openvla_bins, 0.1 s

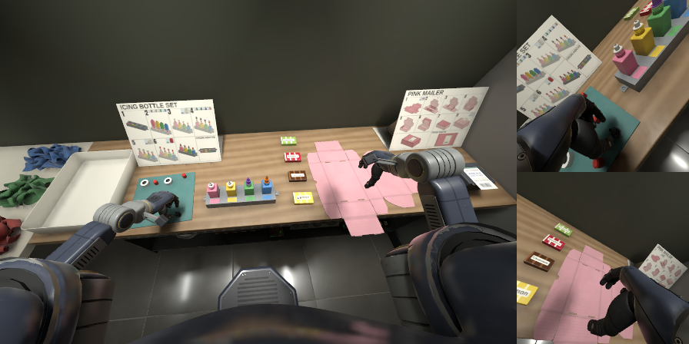R 372 10 597, 0 57 82, 18 -81 56, 68, tips 15 5 125, 24 88 125, 6 89 125, -10 41 66, -21 39 60. L -338 152 688, 0 58 82, -23 80 -56, 18, tips 15 -24 124, 15 -70 126, 6 -44 74, -10 -40 66, -22 -39 60. Base. Camera 712, 0 -57 -82

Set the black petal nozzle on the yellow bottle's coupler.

128 128 128 128 128 128 180 128 128 128 128 128 128 128 128 128 128 128 128 128 128 128 128 129 129 128 128 128 48 128 128 128 128 128 128 128 128 128 128 128 128 128 128 128 128 128 128
